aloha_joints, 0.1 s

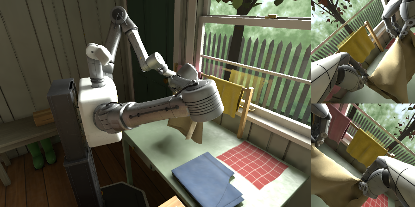R joints 107 71 -89 137 70 -61 78, 556 -106 1118, 4 2 -100, 93 37 5, 0, tips 19 50 131, 20 65 136, 6 61 134, -12 58 132. L joints 156 51 -142 144 61 -37 121, 504 87 1119, 5 0 -100, -100 8 -5, 0, tips 20 -57 130, 28 -66 137, 5 -48 130, -11 -52 131. Torso joints 677. Base. Camera 58 -909 1598, 27 84 -46, 95 -31 -2
[2.714, 0.897, -2.487, 2.511, 1.068, -0.649, 2.115, 0.00, 0.020, -0.057, 0.130, 0.028, -0.066, 0.137, 0.005, -0.048, 0.130, -0.011, -0.052, 0.131, 1.874, 1.238, -1.558, 2.389, 1.214, -1.062, 1.353, 0.00, 0.019, 0.050, 0.131, 0.020, 0.065, 0.136, 0.006, 0.061, 0.134, -0.012, 0.058, 0.132, 0.677, 0.000, 0.000, 0.000]

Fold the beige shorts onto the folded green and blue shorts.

[2.715, 0.898, -2.487, 2.511, 1.068, -0.649, 2.115, 0.00, 0.023, -0.083, 0.113, 0.021, -0.036, 0.124, 0.005, -0.047, 0.129, -0.011, -0.052, 0.132, 1.875, 1.238, -1.558, 2.389, 1.215, -1.063, 1.353, 0.00, 0.022, 0.078, 0.114, 0.022, 0.039, 0.124, 0.006, 0.052, 0.130, -0.012, 0.058, 0.132, 0.677, 0.000, 0.000, 0.000]
